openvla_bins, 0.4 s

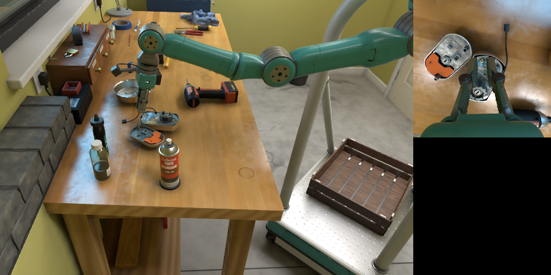R -218 -103 1061, -24 80 54, -32 -59 74, 15. Camera 1572, 5 -79 -61

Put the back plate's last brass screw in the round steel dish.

128 130 129 128 128 128 40
